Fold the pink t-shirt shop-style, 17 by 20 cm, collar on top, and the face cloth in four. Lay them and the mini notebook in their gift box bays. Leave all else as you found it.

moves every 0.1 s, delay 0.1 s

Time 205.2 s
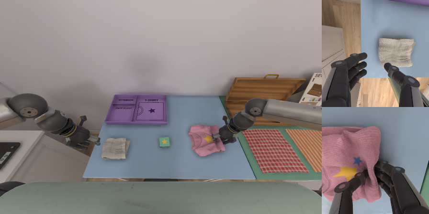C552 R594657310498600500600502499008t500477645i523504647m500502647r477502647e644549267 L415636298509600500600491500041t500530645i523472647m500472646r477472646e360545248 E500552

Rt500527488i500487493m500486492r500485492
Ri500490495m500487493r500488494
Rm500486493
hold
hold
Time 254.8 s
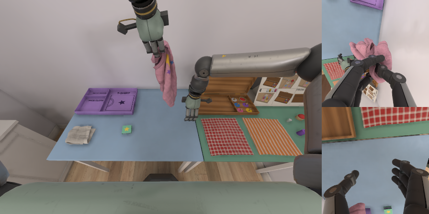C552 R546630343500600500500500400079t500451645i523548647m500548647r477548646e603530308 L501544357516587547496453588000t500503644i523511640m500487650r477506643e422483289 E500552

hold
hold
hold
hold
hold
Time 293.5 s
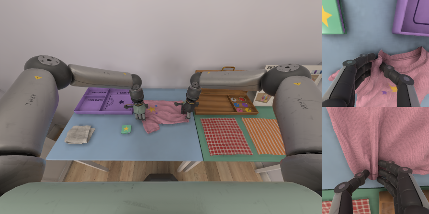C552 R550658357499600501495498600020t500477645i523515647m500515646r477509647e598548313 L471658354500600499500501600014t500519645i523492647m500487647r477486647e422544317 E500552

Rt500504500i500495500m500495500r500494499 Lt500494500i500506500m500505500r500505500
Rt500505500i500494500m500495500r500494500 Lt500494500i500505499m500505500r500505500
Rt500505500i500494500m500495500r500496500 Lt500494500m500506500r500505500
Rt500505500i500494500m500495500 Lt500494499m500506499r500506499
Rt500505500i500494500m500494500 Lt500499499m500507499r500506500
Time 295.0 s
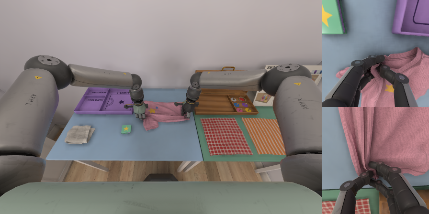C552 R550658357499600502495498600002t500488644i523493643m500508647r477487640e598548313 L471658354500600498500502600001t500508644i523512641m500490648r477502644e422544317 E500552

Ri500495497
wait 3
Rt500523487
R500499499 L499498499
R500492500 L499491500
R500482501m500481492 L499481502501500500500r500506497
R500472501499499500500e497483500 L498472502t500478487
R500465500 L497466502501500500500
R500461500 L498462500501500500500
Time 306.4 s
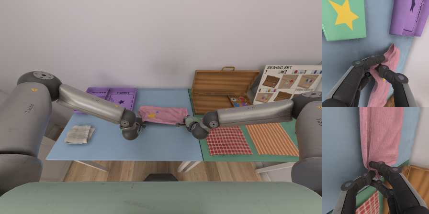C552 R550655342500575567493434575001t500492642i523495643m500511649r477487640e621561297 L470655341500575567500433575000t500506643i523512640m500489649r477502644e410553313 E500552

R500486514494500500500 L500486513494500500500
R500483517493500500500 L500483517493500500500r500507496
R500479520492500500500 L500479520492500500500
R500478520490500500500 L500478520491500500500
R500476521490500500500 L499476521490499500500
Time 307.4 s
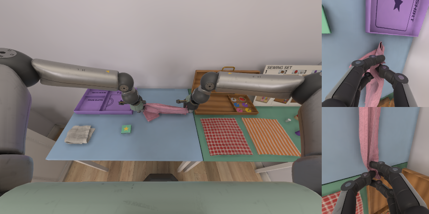C552 R550634362500591541493459591001t500492642i523495643m500511649r477487640e613546304 L470634361500591540500460591000t500506643i523512640m500488649r477502644e408534311 E500552

R500479522491500500500 L500479524491500500500
R500479523492500500500 L500481524492500500500
R500482521492500500500e479486511 L499484523493500500500
R500485519493500500500e477484511 L500487521494500500500
R500487516495500500500e479484509 L500489518495499500500
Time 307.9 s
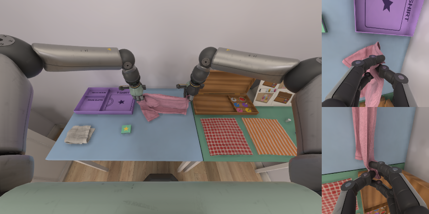C552 R550624373500597525493475597001t500492642i523495643m500511649r477487640e603538309 L470625374500597525501475597000t500506643i523512640m500488649r477502644e416529313 E500552

R500490511497500500500e483489507 L500492513497499500500
R500494505 L500495506498500500500
hold
hold
hold
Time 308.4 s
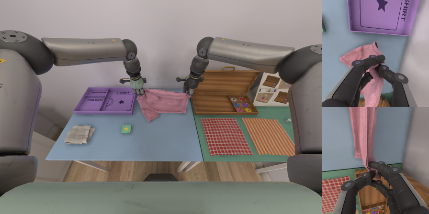C552 R550621378500598521493479598001t500492642i523495643m500511649r477487640e600535311 L470622379500598520500480598000t500506643i523512640m500488649r477502644e420528314 E500552

hold
hold
R500500499 L499500499
R500500500
hold
L499499499
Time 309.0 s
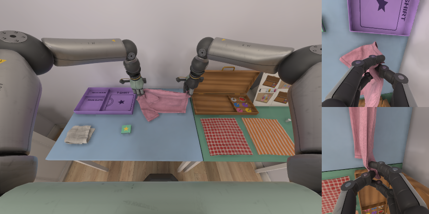C552 R550621378500598521493479598001t500492642i523495643m500511649r477487640e600535311 L470623379500598521500479598000t500506643i523512640m500488649r477502644e420528314 E500552

hold
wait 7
R501503495501500499500 L500502496502500500500
R501507492502500499500 L500506493503500500500
R500510489504500500500 L499510489504500500500
R500512487506500500500 L499512487506500500500
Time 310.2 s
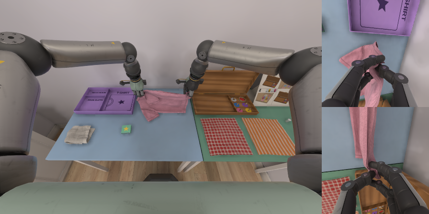C552 R550624376500597524493476597001t500492642i523495643m500511649r477487640e602536310 L470625377500597524501476597000t500506643i523512640m500488649r477502644e417530314 E500552

R500515485507500500500 L499515485507500500500
R500517483507499500500 L499516484507500500500
R500517483507499500500 L500516483507500500500
R501518481507500500500 L500517482508500499500
R500517481508500500500 L499517482508500499500
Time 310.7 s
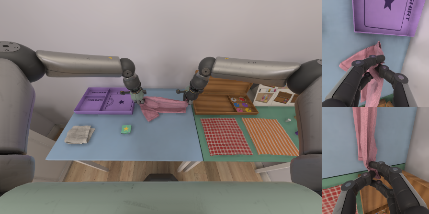C552 R550633368500593537493463593001t500492642i523495643m500511649r477487640e610542306 L470634369500593537501463593000t500506643i523512640m500488649r477502644e410534312 E500552

R500516481508500500500e509508495 L499515482508499500500
R500516482508500500500e508509496 L500515481508500500500
R500516482508500500500 L500516481508500500500
R501516480507500500500 L499516481507500500500
R501515481507500500500 L500515482507500500500e500511501
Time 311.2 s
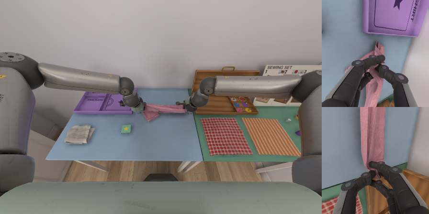C552 R550641359500587549493451587001t500493642i523495644m500511649r477487640e615547303 L470642360500587549500451587000t500506643i523512640m500488649r477502644e408539311 E500552

R500516480507500500500 L500514481508500500500e501512502
R500515480507500500500 L500514480507500500500e502512501
R500514480507500500500t500518490 L499514481507500499500
R500515480507499499500i500493496 L499514481507500500500
R500513482507499499500 L499513482507500500500
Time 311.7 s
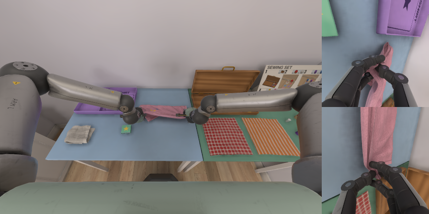C552 R550650349500579561493439579000t500493642i523495644m500511650r477487640e619556300 L470650350500579561500439579000t500506643i523512640m500488649r477502644e408547312 E500552

R500512483506500500500e504509496 L500511484506500500500
R500509486505500500500 L500509487505500500500
R500506489504500500500 L500506490
L500503494502500500500
hold
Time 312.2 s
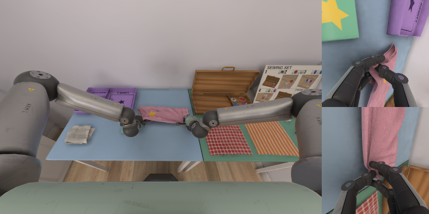C552 R550655343500574567493433574000t500493642i523495644m500512650r477487640e620560298 L470655344500575567501433575000t500506643i523512640m500488649r477502644e409553313 E500552

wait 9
Rt500516491i500494497m500479490r500501501 Lt500481488i500499500m500521491r500506497
R500499498t500507496i500504500m500488493r500511504 Lt500491494i500490503m500512494r500497500
Rt500492501i500518502m500502496r500520505 Lt500508500i500481505m500498497r500484503
Rt500483503i500523502m500510497r500532506 Lt500517502i500469506m500490498r500478503
Rt500481504i500522502m500510498 Lt500519502i500474504m500489498r500478502
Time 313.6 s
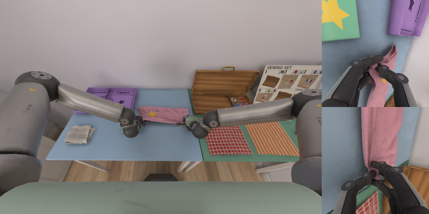C552 R550655342500574567493433574004t500492642i523504645m500514648r477499643e620560298 L470655344500574567501433574003t500508642i523501644m500487648r477494645e409553313 E500552

Rt500483503i500517501m500510499r500518502 L500498498t500517502m500490499r500486501
Rt500493501i500508501m500504500 Lt500508501i500491500m500496500r500494500
Rt500498500i500503500 L500499499t500502500i500496500r500499500
hold
Ri500499500 L500499499t500499500
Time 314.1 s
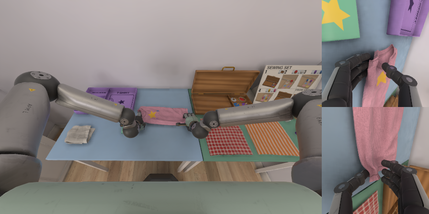C552 R550655342500574567493433574029t500476645i523522646m500523647r477521646e620560298 L470655344500574567500433574029t500524645i523478646m500478647r477478647e409553313 E500552

L500498498
R499499498
R499498498
L500498498
hold
R500499499
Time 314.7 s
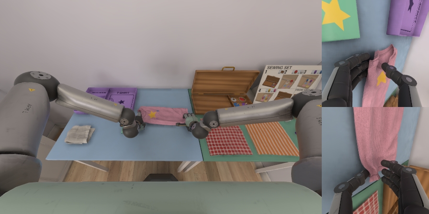C552 R550655342500574567493433574029t500476645i523522646m500522647r477521646e620560298 L470654344500574567501433574028t500524645i523478646m500478647r477478647e409553312 E500552

hold
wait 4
R500498493e504506495 L500499493
R500498486e508511490 L500498486
R500497480e508511491 L500496480
R499494478500500500500e505509494 L500495477499500500500
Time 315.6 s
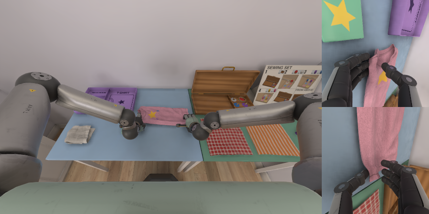C552 R550654338500574567493433574029t500476645i523522646m500522647r477521646e623563295 L470654340500574567500433574028t500524645i523478646m500478647r477478647e409556312 E500552

R499491478497500500500e501512496 L500491478497499500500
R499486480495500500500e494511502 L500486480495499500500e509496505
R500481484493499500500e490505507 L500481484494500500500e509478505
R501477489491499499500e492506505 L499477489492501501500e506463504
R502475494489497497500 L498475494490503503500e498457499
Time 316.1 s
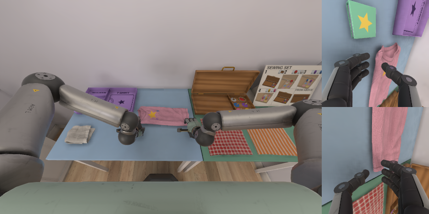C552 R549647328499579561492439579029t500476645i523522646m500522647r477521646e621567295 L470647330501579561500439579028t500524645i523478646m500478647r477478647e413549314 E500552

R503475498488495495500e498475510 L497476498488506505500e488459492
R503477502488494495500e500466508 L497479502487507504500e482470488
R503480504489493496500e502465503 L497481505488507504500
R503484504490494497500e503471501 L497484506490506503500
R503488503492495497500e501479502 L497488506493505502500
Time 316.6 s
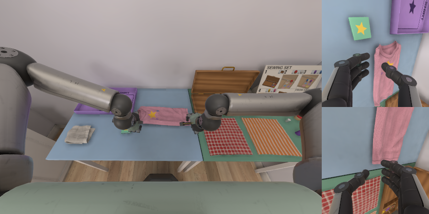C552 R552636328500590543480458588029t500476645i523522646m500522647r477521646e622552297 L468636331500590543513458590028t500524645i523478646m500478647r477478647e406533310 E500552

R502492502e499487501 L498492504496503501500
L499496501498501501500
R500499499499500500500
hold
hold
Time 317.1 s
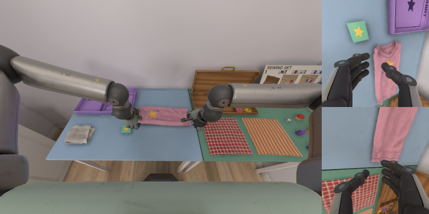C552 R552634329500593537476464590029t500476645i523522646m500522647r477521646e622549297 L468634332500593537517463591028t500524645i523478646m500478647r477478647e404531309 E500552

hold
R499499499e499495502
Re496484504
Re495477504
Re493473504
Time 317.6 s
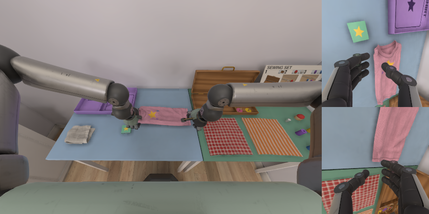C552 R552634329500593537476464590029t500476645i523522646m500522647r477521646e621543298 L468634332500593537517463591028t500524645i523478646m500478647r477478647e404531309 E500552

R499499499e493472503
R499499499e492475503
Re491475503
Re488473503
R497499499500498500500t500496500i500504500m500504500r500504500e488479503 L500500501500502500500t500504500i500496500m500496500r500496500
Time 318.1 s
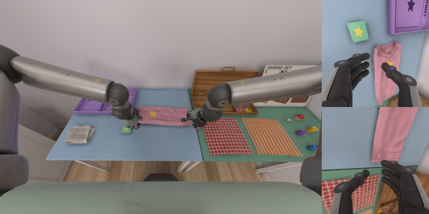C552 R552634329500593537476464590029t500476645i523522646m500522647r477521646e615529300 L468634332500593537517463591028t500524645i523478646m500478647r477478647e404532309 E500552

R494499500500496499500t500493500i500508500m500507500r500508500e492493504 L500499505499504501500t500507500i500493500m500493500r500493500
R491499501499494498500t500489500i500511500m500510500r500511500e496505505 L500499510497507501500t500510500i500490500m500490500r500490500
R487499502498492497500t500488500i500512500m500511500r500512500e493508508 L500499514496510502500t500512500i500488500m500489500r500489500
R484499502497490497500t500488500i500511500m500511500r500511500e488503509 L500499517496512503500t500512500i500489500m500489500r500489500
R481499503497488496500 L501499519495513503500i500492500
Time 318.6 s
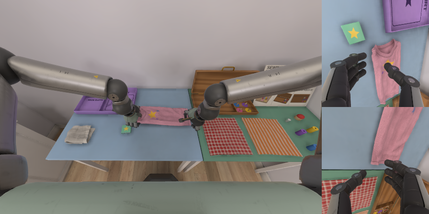C552 R548634330500594535465467588049t500466645i523533647m500533647r477533646e610528304 L468634337502594533530468590048t500533645i523467647m500467647r477467647e402531308 E500552

R480499503498487496500 L501499519494514503500
R479499503498488496500 L502499518495514504500
R478499503497488496500 L502499518495514504500
R478499503497487496500 L502499518495514504500
R478500503497487496500 L502499517495514503500
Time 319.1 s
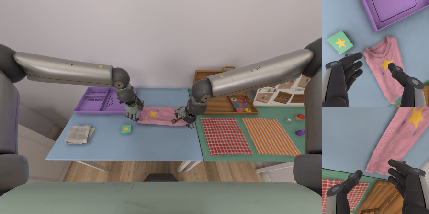C552 R537633332499595530444475579061t500460645i523539646m500539647r477538646e599527310 L469634348502597522554480582061t500540645i523462646m500462647r477462647e406531309 E500552

R477499504497488496500 L502499516494514503500
R477499504497488496500e474496509 L503500515494514504500
R476499504498487496500 L503500515495515504500
R476499504498487497500 L504500514495515503500
R476499503498486498500 L504500514495515502500
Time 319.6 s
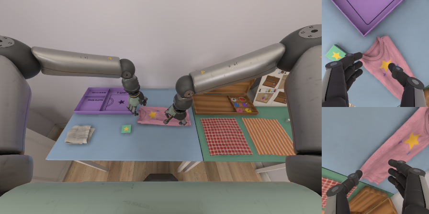C552 R524634335500597525425484564062t500460645i523539646m500539647r477538646e586526314 L470634357501599511575492565061t500540645i523462646m500461647r477462647e415530313 E500552

R475500504498485498500 L505500514495514501500
R475501505498485498500 L506501514496514501500
R474501505498486498500 L507502514496515501500
R473502505498485499500e476502504 L508503514495515501500
R473503504498485499500e475501503 L508504513495515501500
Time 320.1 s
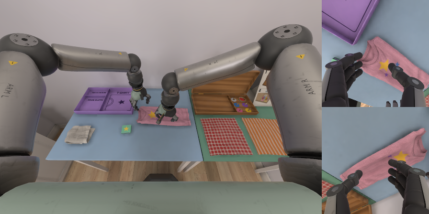C552 R510634337498598520410490542062t500460645i523539646m500539647r477538646e574526317 L473635364500600502590499543061t500540645i523462646m500461647r477462647e426531317 E500552

R473504505498485498500 L509505512495515501500
R472505505498485498500 L508505511496515501500
R472505505498486499500 L507505509496515500500
R472505504498486499500 L506506507495515500500
R471506504498485498500 L504507505495514501500e528516504
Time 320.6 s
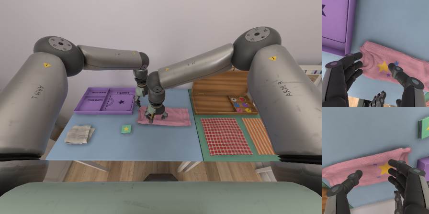C552 R495637341496599515401494516062t500460645i523539646m500539647r477538646e559529318 L477639371498600492599503515061t500540645i523462646m500461647r477462647e442534319 E500552

R471508504499488499500 L503506503497512501500
R473510503499493500500 L502507500498507500500
R477510502500497500500e472507496 L500506499499503500500
R481510501e472501494 L500506498
R487506500e482502496 L500504498
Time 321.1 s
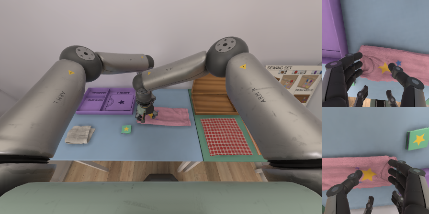C552 R481642342496599512400496500062t500460645i523539646m500539647r477538646e546532317 L478643372496599488600504500061t500540645i523462646m500461647r477462647e448539320 E500552

R495502500500500500500e492501498 L500502498
hold
L501499499
hold
hold
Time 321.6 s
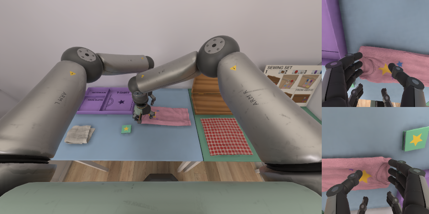C552 R478644343496599512400496500062t500460645i523539646m500539647r477538646e541531316 L478644372496599488600504500061t500540645i523462646m500461647r477462647e448539320 E500552

hold
L501498498
hold
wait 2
R502503499 L501501499501501500500
R502507499501500500500 L502503500
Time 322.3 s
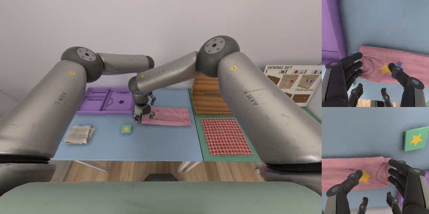C552 R478644343496599512400496500062t500460645i523539646m500539647r477538646e542532316 L478644372496599488600504500061t500540645i523462646m500461647r477462647e448539320 E500552

R503511500 L502506501502500500500
R503513500502500500500 L503508502e504514502
R503514499 L503510502503500500500
R502514499502500500500e501514502 L502512501
R502514499e503519503 L501513500502500501500
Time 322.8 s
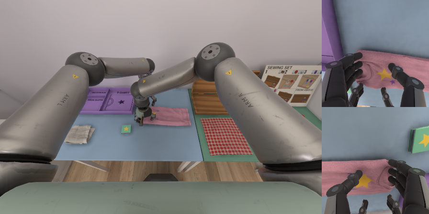C552 R479652343496599515400496500062t500460645i523539646m500539647r477538646e542537316 L480649374496600492600504500061t500540645i523462646m500461647r477462647e449544320 E500552

R501513499e501517502 L500514499
R501510500e500513501 L501514498501500500500
R500508499 L501513498
R500506499 L500511498e504516499
R501504499 L500507499e504515499
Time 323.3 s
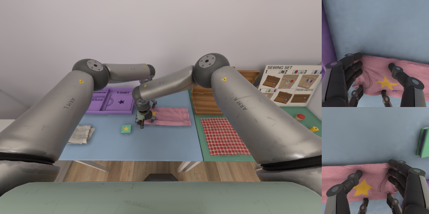C552 R479657344496599515400496500062t500459645i523539646m500539647r477538646e542542317 L480656374496600493600504500061t500540645i523462646m500461647r477462647e450548320 E500552

R501504499 L500505498
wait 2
Rt500499501
Rt500502501i500498500m500498500r500498500 Lt500498500i500502500m500502500r500502500
Rt500505500i500495500m500495500r500495500 Lt500495500i500505500m500505500r500505500
hold
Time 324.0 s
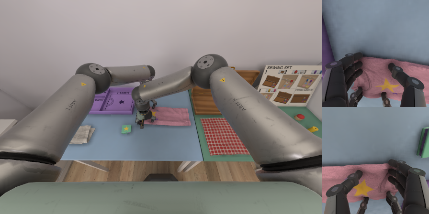C552 R479657344497599516400497500061t500460645i523539646m500539647r477538646e541543317 L480657374496600493600504500061t500540645i523462646m500462647r477462647e450551321 E500552

Rt500505500i500495500m500495500r500495500 Lt500495500i500505500m500505500r500505500
Ri500495500m500495500r500495500 Lt500495500i500505500m500505500r500505500
Rt500505501i500495500m500495500r500495500 Lt500495500i500505500m500505500r500505500
Ri500495500m500495500r500495500 Lt500495500i500505500m500505500r500505500
Ri500495500m500495500r500495500 Lt500495500i500505500m500505500r500505500
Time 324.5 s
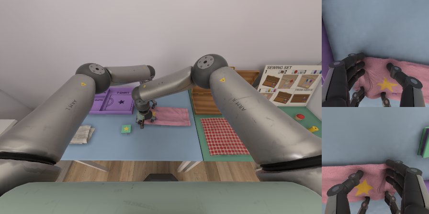C552 R480657344497599516400497500052t500462645i523531647m500532647r477531646e541543317 L480657374496600493600504500049t500535645i523469647m500469647r477469647e450551321 E500552

Rt500505500i500495500m500495500r500495500 Lt500495500i500505500m500505500r500505500
Rt500505500i500495500m500495500r500495500 Lt500495500i500505500m500505500r500505500
Ri500495500m500495500r500495500 Lt500495500i500505500m500506500r500505500
Rt500505500i500495500m500495500r500495500 Lt500495500i500505500m500505500r500505500
Rt500505500i500495500m500495500r500495500 Lt500495500i500505500m500506500r500506500
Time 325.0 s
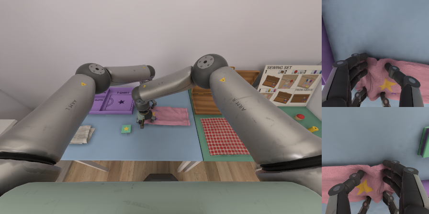C552 R480657344497599516400497500044t500464645i523524647m500525647r477524646e541543317 L480657374496600493600504500037t500530645i523476647m500475647r477476647e450551321 E500552

Ri500495500m500495500r500495500 Lt500495500i500505500m500506500r500506500
Rt500505500i500495500m500495500r500495500 Lt500495500i500505500m500506500r500506500
Ri500495500m500495500r500495500 Lt500495500i500505500m500506500r500506500
Rt500505500i500495500m500494500r500495500 Lt500495500i500505500m500506500r500506500
Ri500495500m500494500r500495500 Lt500495500i500505500m500506500r500506500
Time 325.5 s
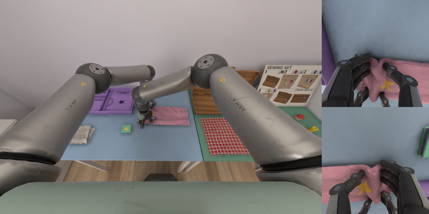C552 R480657344497599516400497500036t500466645i523518647m500520647r477518646e541543317 L480657374496600493600504500026t500526645i523482647m500482647r477482647e450551321 E500552

Rt500505500i500495500m500494500r500495500 Lt500495500i500505500m500506500r500506500
Ri500495500m500494500r500495500 Lt500494500i500505500m500506500r500506500
Rt500505500i500495500m500494500r500495500 Lt500494500i500505500m500507499r500507499
Ri500495500m500494500r500495500 Lt500494500i500505500m500507499r500507499
Rt500505500i500495500m500494499r500495500 Lt500494499i500505500m500507499r500507499
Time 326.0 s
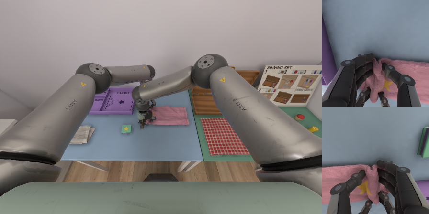C552 R480657344497599516400497500026t500469645i523511647m500512647r477510647e541543317 L480657374496600493600504500013t500521646i523490647m500490647r477491647e450551321 E500552

Ri500495500m500493499r500495500 Lt500498500i500505500m500506500r500506500
Rt500505500i500494500m500493499r500495500 Lt500499499i500505499m500507499r500506499
Rt500499500i500494500r500495500 Li500506500m500507499r500506499
Rt500499500i500494500m500494500r500494500 Li500505500m500507499
Rt500501500i500498500m500497500r500498500 Lt500493498i500501499m500504498r500504498
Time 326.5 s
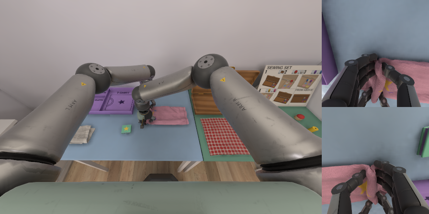C552 R479657344497599516400497500018t500470645i523504647m500505647r477504647e541543317 L480657374496600493600504500009t500521646i523497647m500495648r477496647e450551321 E500552

Rt500511498i500496498m500495498r500496498 Lt500482494i500505497m500509496r500508496
Rt500522494i500491495m500491495r500492495 Lt500473488i500509494m500514492r500513493
Rt500529490i500488493m500487493r500488493 Lt500472486i500510494m500515492r500513493
Ri500489494m500487493r500489494 Li500508496m500516492
Rt500521491m500486493r500490495 Lt500476488
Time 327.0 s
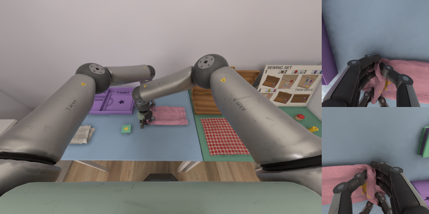C552 R480657344497599516400497500006t500479643i523494642m500503646r477497644e541543317 L480657374496600493600504500004t500515644i523506641m500494647r477500645e450551320 E500552

Rt500520491i500496499m500485493r500491496 Li500501500
hold
hold
Rt500520492i500499500r500491496 Lt500478489
Rm500484493
hold
Rt500521491i500499500r500491495
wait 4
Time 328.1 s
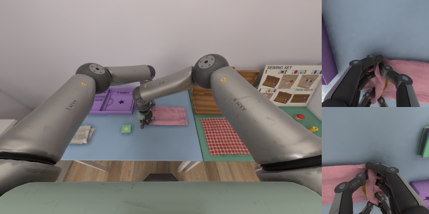C552 R480657344496599516400496500006t500480643i523488640m500503646r477495644e541543317 L480657374496600493600504500003t500514643i523508641m500493648r477500645e450551321 E500552

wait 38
R500497497500500501500 L500495499
R501491497501500501500 L501489499501500499500
R502484498 L501483499502500499500
R503478498502500501500m500483492 L502477498502500499500m500519491r500512494
R503473498502500501500 L502472498502500499500
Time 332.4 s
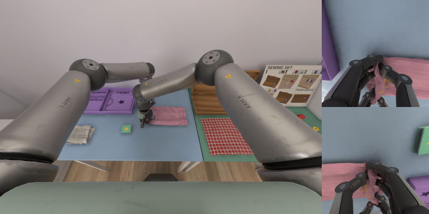C552 R480651343495598518400495500005t500481643i523488640m500504647r477495644e545539317 L480651374497600495600503500003t500513643i523508641m500492648r477500645e446546320 E500552

R503471498502501501500 L503470499502500498500
R502471499502501501500e506479498 L502470499503499498500
R502471499503500501500 L501471499503500498500i500501500
R501470499503500501500 L500470500502500498500
R500470499503501501500 L499469499502500498500
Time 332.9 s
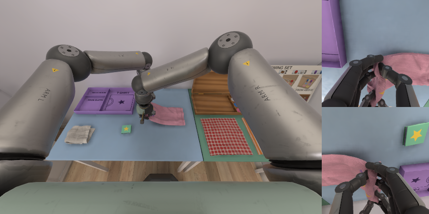C552 R481636344493597522400493499005t500481643i523488640m500504647r477495644e550528317 L481636374500600500600500500003t500513643i523509641m500492648r477501645e439536319 E500552

R500471499503501501500 L499470499503500498500
R499471500503501501500 L498470500503499498500
R498471500503500501500 L498470501503499497500
R498471499503500501500e505483495 L497471501503500498500
R498471499503501502500e503482494 L497470501503500498500
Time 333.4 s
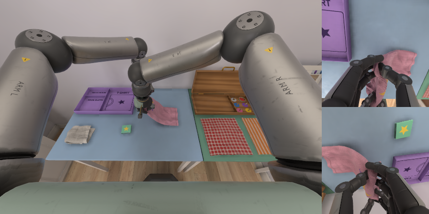C552 R480621344491596528400491500005t500481643i523488640m500504647r477496645e553518314 L480620375504600505600496500003t500513643i523509641m500492648r477501645e431527317 E500552

R497471500503501502500 L497470501503500498500
R497470500503500501500 L496470501503500497500
R497471500503500501500 L497471501503500497500
R496472500503501501500 L496471502503499498500
R496472500503501501500 L496471501503499499500
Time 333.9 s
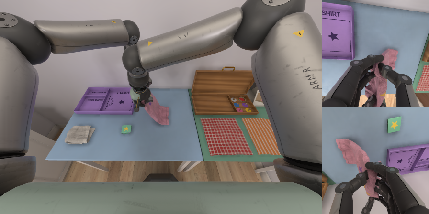C552 R478605345489594533401488500005t500481643i523488640m500504647r477496645e554510311 L478605376508599511600491500003t500513643i523509641m500492648r477501645e424519313 E500552

R495471500 L495471501503500499500
R495471500502501500500e496485491 L494471501503500498500e496483492
R493472500503501500500e495485491 L493471502e498480490
R493472500503500500500e495487491 L492471501502499499500e498483491
R492472500503500501500e494488492 L492472502503499499500e496487492
